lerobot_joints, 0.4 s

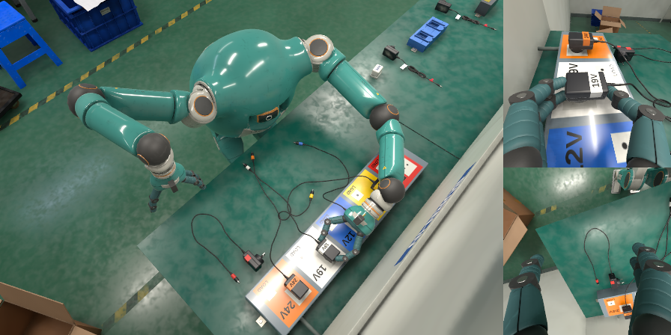R joints 84 133 -34 117 -52 98 113, 336 -419 1001, 0 0 -100, 0 100 0, 126, tips 0 -75 146, 12 74 147, -12 74 147. L joints 102 37 -50 66 -69 53 -136, 657 -104 879, 10 -87 -47, -99 -13 3, 54, tips 0 35 144, 12 -37 146, -12 -36 146. Torso joints 321. Base. Camera 801 -425 1841, -44 24 -86, 51 86 -3
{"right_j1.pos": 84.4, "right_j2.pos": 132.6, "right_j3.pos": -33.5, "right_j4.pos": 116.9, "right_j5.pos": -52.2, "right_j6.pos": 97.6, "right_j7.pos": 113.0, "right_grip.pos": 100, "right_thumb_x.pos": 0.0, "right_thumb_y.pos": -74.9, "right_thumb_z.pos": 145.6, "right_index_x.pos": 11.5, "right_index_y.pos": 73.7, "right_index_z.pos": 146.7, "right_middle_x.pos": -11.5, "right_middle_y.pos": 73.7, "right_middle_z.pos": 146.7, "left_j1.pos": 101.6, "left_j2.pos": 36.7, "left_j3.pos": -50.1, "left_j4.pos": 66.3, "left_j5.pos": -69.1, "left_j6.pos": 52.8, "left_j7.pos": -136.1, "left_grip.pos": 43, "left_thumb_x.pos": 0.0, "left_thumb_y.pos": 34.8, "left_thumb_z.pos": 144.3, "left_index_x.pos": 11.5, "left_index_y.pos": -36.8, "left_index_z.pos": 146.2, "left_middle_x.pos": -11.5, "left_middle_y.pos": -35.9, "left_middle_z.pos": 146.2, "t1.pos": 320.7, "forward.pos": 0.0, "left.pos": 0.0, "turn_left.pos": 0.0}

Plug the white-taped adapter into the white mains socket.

{"right_j1.pos": 84.4, "right_j2.pos": 132.6, "right_j3.pos": -33.6, "right_j4.pos": 116.9, "right_j5.pos": -52.2, "right_j6.pos": 97.6, "right_j7.pos": 113.0, "right_grip.pos": 100, "right_thumb_x.pos": 0.0, "right_thumb_y.pos": -74.9, "right_thumb_z.pos": 145.6, "right_index_x.pos": 11.5, "right_index_y.pos": 73.6, "right_index_z.pos": 146.8, "right_middle_x.pos": -11.5, "right_middle_y.pos": 73.6, "right_middle_z.pos": 146.8, "left_j1.pos": 100.8, "left_j2.pos": 36.9, "left_j3.pos": -49.5, "left_j4.pos": 66.8, "left_j5.pos": -68.8, "left_j6.pos": 52.3, "left_j7.pos": -136.7, "left_grip.pos": 28, "left_thumb_x.pos": 0.0, "left_thumb_y.pos": 32.7, "left_thumb_z.pos": 144.3, "left_index_x.pos": 11.5, "left_index_y.pos": -34.9, "left_index_z.pos": 146.3, "left_middle_x.pos": -11.5, "left_middle_y.pos": -34.0, "left_middle_z.pos": 146.2, "t1.pos": 321.0, "forward.pos": 0.0, "left.pos": -0.1, "turn_left.pos": 0.0}
